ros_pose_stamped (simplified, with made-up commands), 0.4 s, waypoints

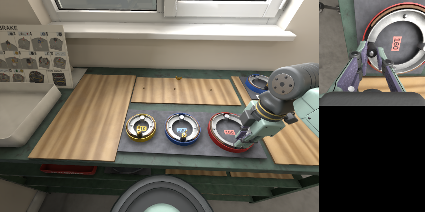R 472 -264 72, 1 1 -100, 100 0 1, 18. Base. Camera 235 3 493, 67 3 -74, 4 -100 0
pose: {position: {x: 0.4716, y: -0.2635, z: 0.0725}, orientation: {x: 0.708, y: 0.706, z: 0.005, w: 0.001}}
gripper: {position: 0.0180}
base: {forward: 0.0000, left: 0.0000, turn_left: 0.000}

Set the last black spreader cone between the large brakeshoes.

pose: {position: {x: 0.4714, y: -0.2634, z: 0.0624}, orientation: {x: 0.708, y: 0.706, z: 0.005, w: 0.001}}
gripper: {position: 0.0003}
base: {forward: -0.0001, left: -0.0001, turn_left: 0.000}
